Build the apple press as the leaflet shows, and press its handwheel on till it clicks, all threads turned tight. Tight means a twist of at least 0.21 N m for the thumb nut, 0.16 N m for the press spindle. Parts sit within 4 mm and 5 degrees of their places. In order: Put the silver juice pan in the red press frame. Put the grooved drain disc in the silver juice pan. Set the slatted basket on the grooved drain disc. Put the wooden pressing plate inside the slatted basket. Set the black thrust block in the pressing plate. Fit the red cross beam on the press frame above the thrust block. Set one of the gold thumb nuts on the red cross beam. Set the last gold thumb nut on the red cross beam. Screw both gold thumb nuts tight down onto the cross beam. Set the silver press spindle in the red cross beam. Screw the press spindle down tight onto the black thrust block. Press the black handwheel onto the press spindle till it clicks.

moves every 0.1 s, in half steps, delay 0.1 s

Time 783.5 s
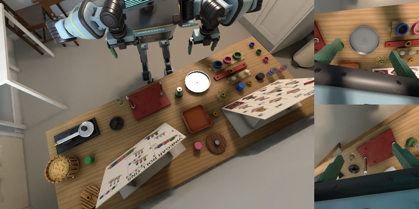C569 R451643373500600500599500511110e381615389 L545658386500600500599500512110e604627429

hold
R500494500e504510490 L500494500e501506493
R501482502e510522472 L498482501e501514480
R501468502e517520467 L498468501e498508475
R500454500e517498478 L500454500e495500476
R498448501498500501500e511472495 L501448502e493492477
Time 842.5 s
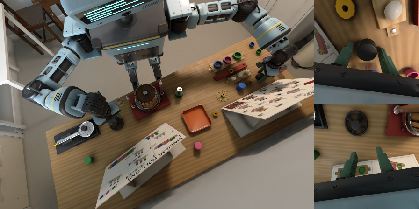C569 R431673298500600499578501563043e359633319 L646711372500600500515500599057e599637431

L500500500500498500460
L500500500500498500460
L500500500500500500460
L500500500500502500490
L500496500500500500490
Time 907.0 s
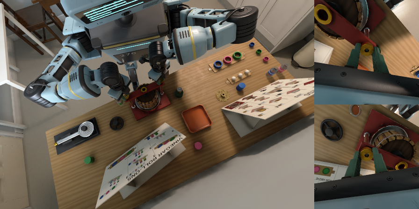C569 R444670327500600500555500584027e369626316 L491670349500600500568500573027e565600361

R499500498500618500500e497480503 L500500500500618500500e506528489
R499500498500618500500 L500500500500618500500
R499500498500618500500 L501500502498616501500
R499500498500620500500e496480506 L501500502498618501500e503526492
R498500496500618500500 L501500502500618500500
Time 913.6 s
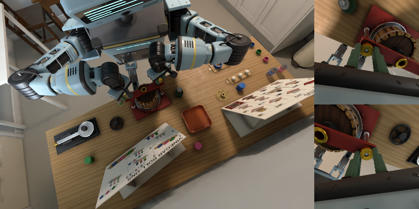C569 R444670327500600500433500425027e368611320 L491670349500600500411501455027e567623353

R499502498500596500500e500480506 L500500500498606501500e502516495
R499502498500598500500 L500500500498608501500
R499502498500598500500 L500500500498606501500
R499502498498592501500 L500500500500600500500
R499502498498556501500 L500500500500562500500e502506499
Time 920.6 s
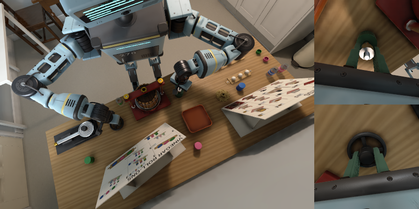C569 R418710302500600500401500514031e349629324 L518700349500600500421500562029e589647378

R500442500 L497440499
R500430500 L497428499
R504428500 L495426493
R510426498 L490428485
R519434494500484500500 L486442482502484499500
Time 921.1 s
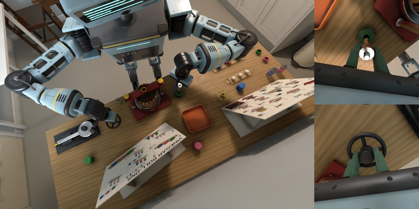C569 R418695302500600499401500514031e348623326 L517684348500600500421500562029e588640376

R532444489500458500500e529468491 L486458482500456500500
R540456488500442500500e537472485 L484472481500434500500e483478474
R542468487500440500500e538484482 L484478481500422500500e484476476
R538478487500448500500 L483478479500416500500e483476479
R529488491500462500500 L482482477500414500500
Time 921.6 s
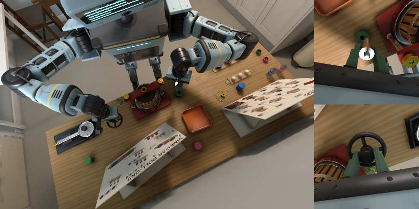C569 R428680299500600500404500471031e357615323 L513673342500600500401500513029e583632368

R517494495500476500500 L481484475500414500500
R507498497 L479486476500414500500
L478486477500414500500e480482478
L478486479500414500500e478480479
L477486479500416500500e479478480
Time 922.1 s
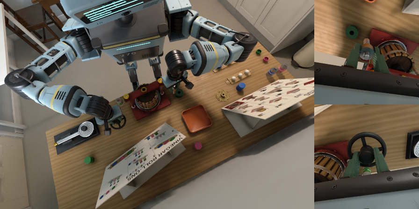C569 R431679297500600500410500457031e359616322 L507669336500600500423500436029e577628361

L475484482500414500500e477474481
L474484485500414500500
L471486488500414500500
L470486490500416500500
L471486492500414500500e476474484
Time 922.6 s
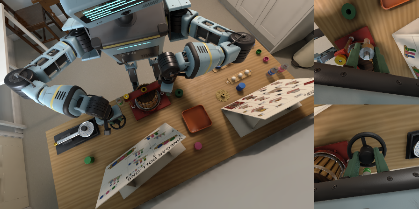C569 R431679297500600500410500457031e359615322 L501665332500600500486500401029e572623357

L471484497501414502500e477468490
L468484500501414502500
L469486504500414500500
L469484504500414500500
L470486506500416500500
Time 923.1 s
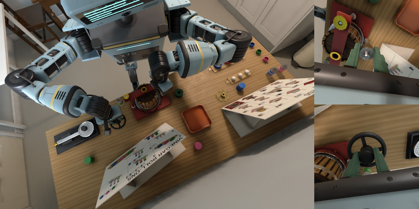C569 R431679297500600500410500457031e359616322 L492661331500600500564500423029e565616353

L470486510500414500500e474464495
L470488510500414500500e476460499
L470488510501414502500
L470486510501414502500
L470486510500414500500
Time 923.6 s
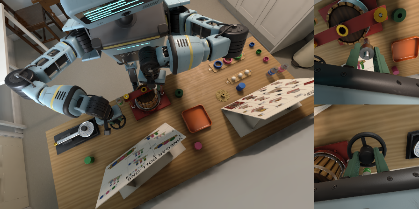C569 R431679297500600500410500457031e359616322 L484658333500600500600500494029e558607352

L470486510500414500500
L470488510500414500500e472460505
L471488509500416500500e471458508
L471486509498420501500e471462508
L473490509501430502500e475468508
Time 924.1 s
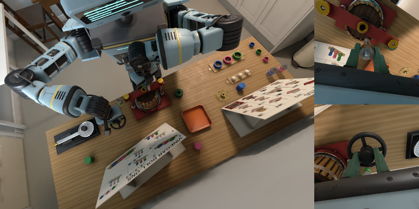C569 R431679297500600500410500457031e359615322 L474654336501600500567500574029e548595353

L479492506501444502500e479474506
L483502507500464500500
L487514505
L491516504
L496508502500500500500
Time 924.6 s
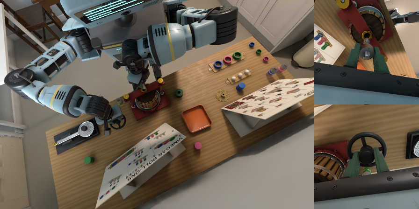C569 R431679297500600500410500457031e359615322 L469655338500600500537500593029e544592352

hold
hold
L500498500
L500500500
L498504501
L498506501
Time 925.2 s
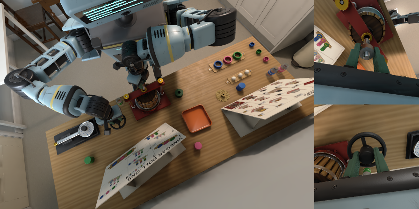C569 R431679297500600500410500457031e359615322 L469656338500600500536500593029e544592352

L498506501
L498506501
L498508501
L500510500
L500510500
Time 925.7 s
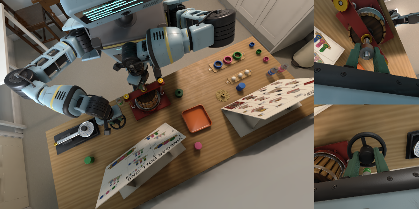C569 R431679297500600500410500457031e359615322 L469658338500600500536500593029e543593352

L500508500
hold
hold
R500500500 L502506499500512500500
L500506500500532500500
L499506498500568500500
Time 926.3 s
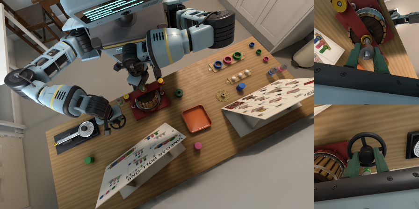C569 R431679297500600500410500457031e359615322 L468659338500600500543500590029e544595351

L499506498500602500500e504532483
L499504498498616501500
L497504499498618501500
L497504499498620501500
L496502500498618501500e501532487
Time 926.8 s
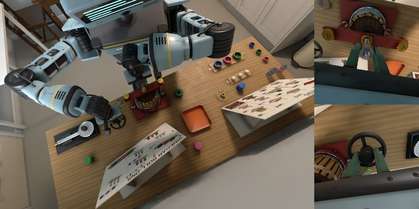C569 R431679297500600500410500457031e359615322 L468659338500600500599500516029e545605346

L496502500498620501500
L496502500498620501500
L496502502498618501500e495528489
L496502502498618501500
L496502502498618501500
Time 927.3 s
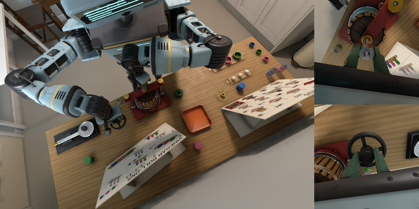C569 R431679297500600500410500457031e359615322 L468659338500600500566500425029e544611343

L494502502498618501500e492526490
L495502504498620501500
L495502504498620501500
L497502503498618501500
L497502503498620501500e495526493
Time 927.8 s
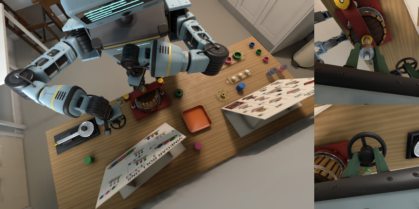C569 R431679297500600500410500457031e359615322 L468659338501600500451500413029e543621340

L497502503498620501500
L497502503500620500500
L497502503501620502500e494520496
L497502503501618502500
L499502503501618502500
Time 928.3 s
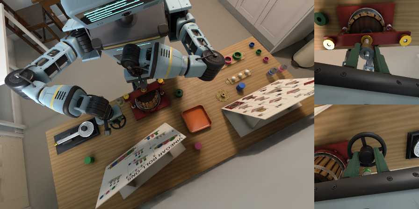C569 R431679297500600500410500457031e359615322 L468660339501600500400501495029e542626339

L499502503501620502500
L499502503500620500500
L499502503500612500500e497520497
L499502503501570502500
hold
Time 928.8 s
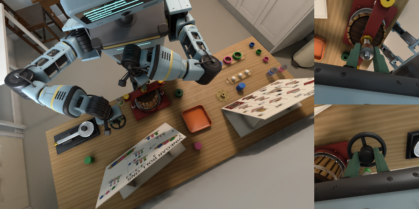C569 R431679297500600500410500457031e359616322 L469660338500600500455500589029e540632338

hold
L497502503500502500500
hold
L500498500500500500500
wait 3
L499500503500488500512e505486502
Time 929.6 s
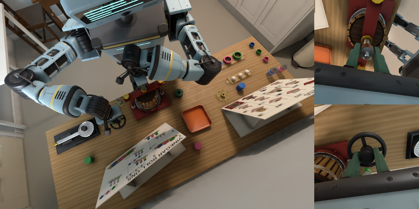C569 R431679297500600500410500457031e359615322 L469660338500600500459500591029e540633338

L497502503500468500500
L498502501500432500500
L497500499501400502500e506478504
L499498498501386502500
L500500500500382500500
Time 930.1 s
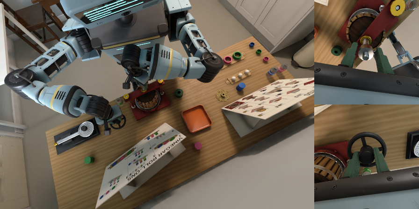C569 R431679297500600500410500457031e359615322 L468660338500600500410500543041e542627339

L500500500500382500500
L500500500500384500500e507474506
L500500500502382499500
L500500500500384500500
L500500500500382500500e507472506
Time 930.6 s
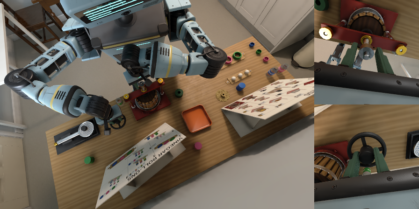C569 R431679297500600500410500457031e359615322 L468660338500600499422500437041e543621340

L500498500501384502500
L501498497501382502500
L502500499500382500500e504470509
L500500500500384500500
L498500501500382500500e502468510
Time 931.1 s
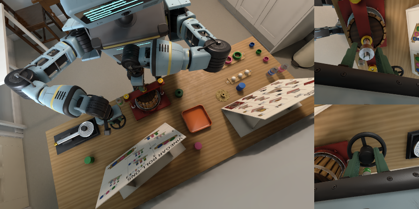C569 R431679297500600500410500457031e359615322 L468660338500600499522499403041e544613343

L500500500503382501500
L502500499501384502500e501468513
L500500500500384500500
L500498500500384500500
L500500500501382502500e500466515
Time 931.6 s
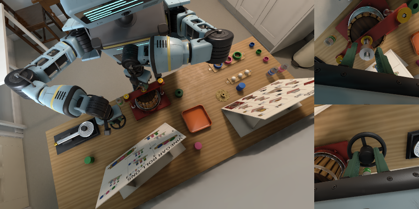C569 R431679297500600500410500457031e359615322 L468660338500600500594499467041e544606345

L500500500501382502500
L500500500500384500500
L500500500500384500500e492462518
L500498500501384502500
L500498500501392502500
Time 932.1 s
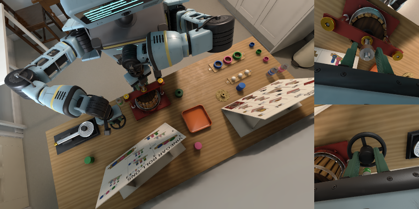C569 R431679297500600500410500457031e359616322 L468660338500600500563500578041e543595351

L500500500500432500500
L500500500500476500500
L500500500
hold
L500500500500502500460
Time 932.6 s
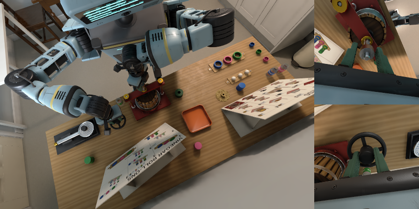C569 R431679297500600500410500457031e359616322 L468660338500600500536500593041e543592352

L500500500500514500500
L500500500500532500500e501504497
L499502498500568500500
L500502500499600498500
L500502500499614498500e506534483
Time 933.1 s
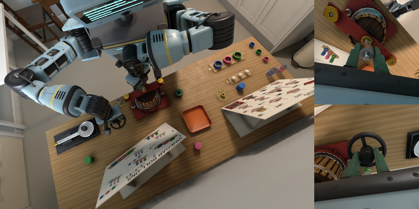C569 R431679297500600500410500457031e359615322 L468660339500600500576500565029e544597350

L500502500500618500500
L500502500500618500500
L498502501500616500500e502536484
L498502501500616500500
L498502501498618501500e499532487
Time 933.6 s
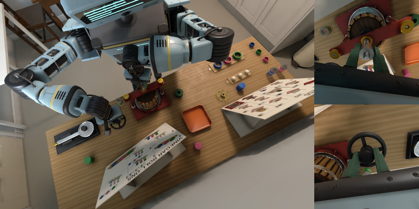C569 R431679297500600500410500457031e359616322 L468660338500600500592500461029e545607345

L498502501498618501500
L498502501500616500500
L498502501500618500500e498528490
L498502501498618501500
L498502501498618501500
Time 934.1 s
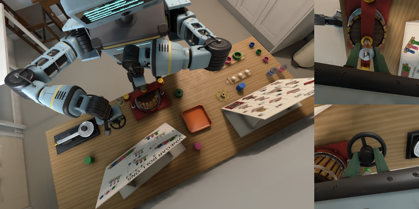C569 R431679297500600500410500457031e359615322 L468661338500600500504500400029e544615342

L498502501498618501500e499528492
L498502501498618501500
L498502501498618501500
L498502501498618501500e493522494
L498502501498616501500
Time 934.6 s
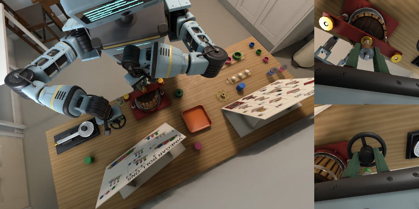C569 R431679297500600500410500457031e359615322 L468661338501600500417501444029e543621340

L498502501498616501500
L498502501498618501500
L496502502499620503500e497518497
L496502502501620502500
L496502502501616502500
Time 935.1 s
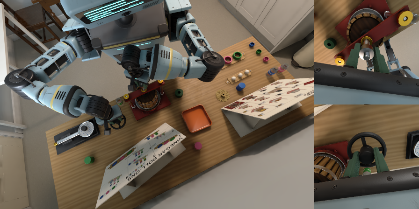C569 R431679297500600500410500457031e359615322 L468661338501600500413501550029e542627339

L498502501501608502500
L498502501501568502500
L496500502501524502500
hold
hold
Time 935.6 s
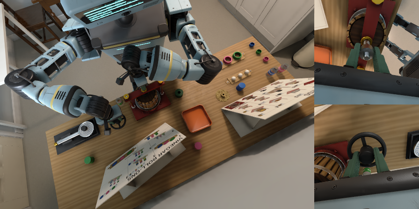C569 R431679297500600500410500457031e359615322 L468661338501600500460501591029e540632338

L500500500500500500500
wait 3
L498500501501486502512e503484503
L498500501501468502500
L500500500500432500500
L500500500500400500500
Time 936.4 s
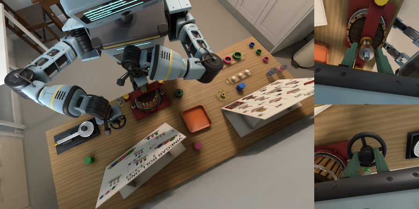C569 R431679297500600500410500457031e359615322 L468661338500600500449500586041e541629339

L500500500500384500500e509474505
L501500502500384500500
L500500500500382500500
L500500500501384502500e507478506
L502500499500382500500
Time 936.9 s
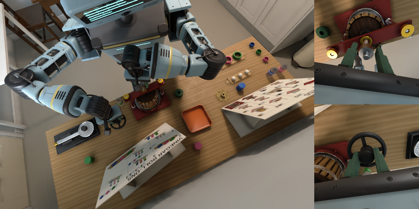C569 R431679297500600500410500457031e359615322 L468661338500600500400500500041e543624340

L502500499500384500500
L500500500501382502500e505474507
L500500500503382501500
L500500500502382499500e501470508
L500500500500382500500
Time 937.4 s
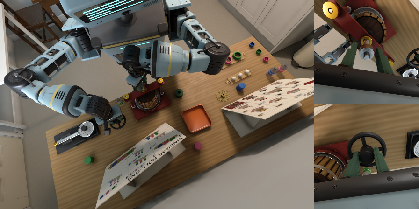C569 R431679297500600500410500457031e359615322 L468661338500600500457500410041e544617342

L500498500500384500500
L500500500500382500500e502470510
L500500500500382500500
L500500500501382502500e501468513
L500500500501384502500
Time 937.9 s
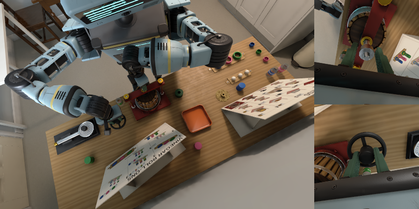C569 R431679297500600500410500457031e359616322 L468661338501600499563499422041e544609344

L500500500500384500500e499466513
L500500500500382500500
L500498500500382500500e496462517
L500500500501382502500
L500500500501384502500
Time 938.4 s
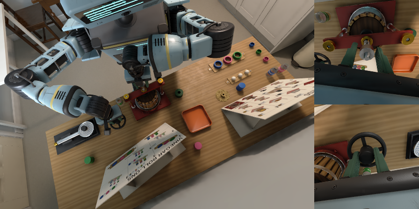C569 R431679297500600500410500457031e359615322 L468661338501600500597500522041e544600348

L502500499501384502500e493462520
L500500500500392500500
L500498500500432500500
hold
L500500500500496500500
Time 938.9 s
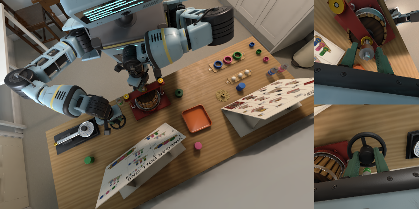C569 R431679297500600500410500457031e359615322 L468661338500600500538500593041e542591353

hold
L500500500
L500500500500504500460
L500500500500514500500
L500500500500532500500
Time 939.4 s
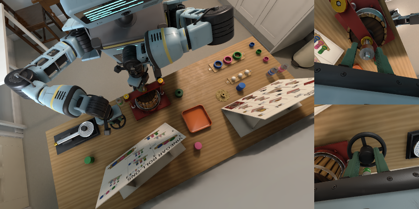C569 R431679297500600500410500457031e359615322 L468661338500600500537500593038e542591353

L499500498500568500500
L499500498500600500500e509530485
L500502500500614500500
L500502500500618500500
L500502500500618500500e507534484
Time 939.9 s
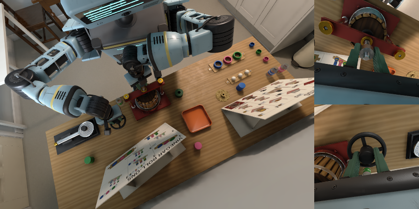C569 R431679297500600500410500457031e359616322 L468661339500600500593500536029e544600348

L500502500500616500500
L500502500500616500500
L500502500498616501500e499532487
L500502500498618501500
L500502500498618501500
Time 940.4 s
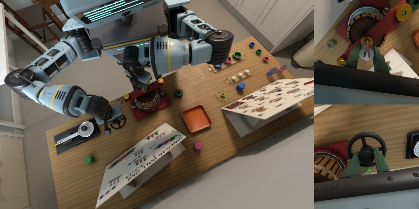C569 R431679297500600500410500457031e359616322 L468662338500600500581500441029e545608345

L500502500498618501500e499524492
L498502501498616501500
L498502501498618501500
L498502501498618501500
L498502501498618501500e497526493
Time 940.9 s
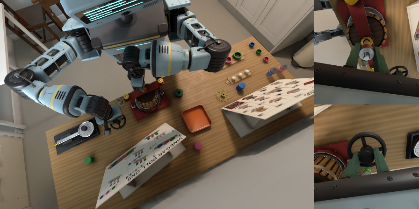C569 R431679297500600500410500457031e359615322 L468662338500600500482500402029e544616342

L498502501498618501500
L498502501498618501500
L498502501498618501500e496520495
L498502501498616501500
L498502501499618503500
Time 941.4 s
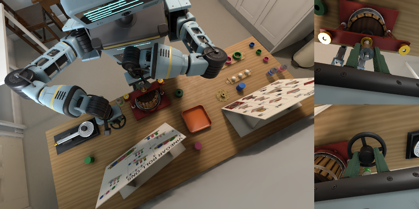C569 R431679297500600500410500457031e359615322 L468662338501600500403501474029e543623340

L498502501499616503500
L498502501501616502500e497518497
L498502501501618502500
L498502501501610502500
L498500501501568502500
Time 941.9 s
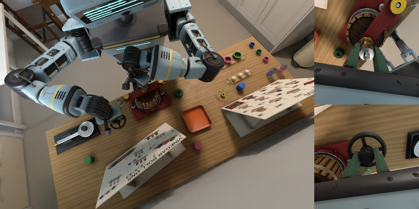C569 R431679297500600500410500457031e359615322 L468663338501600500442501582029e541630339

L498500501501524502500
hold
hold
L498500501501486502512e508484503
L498500501501466502500
